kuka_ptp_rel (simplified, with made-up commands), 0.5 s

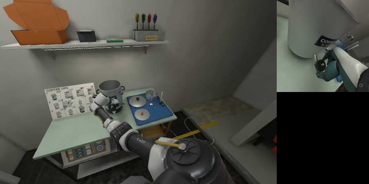R joints 49 1 44 -35 -80 75, 631 -344 140, 2 0 -100, 29 -96 1, 27, tips 17 18 124, 14 75 125, 6 45 69, -10 41 63, -22 40 57. Torso joints 388. Base. Head -46 35. Camera 62 -67 747, 56 -59 -58, -72 -69 1

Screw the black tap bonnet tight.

GRIP(13.7)
SET_thumb({thumb_x -21.8, thumb_y 11.8, thumb_z 0.6})
SET_index({index_x 20.9, index_y -9.7, index_z -0.6})
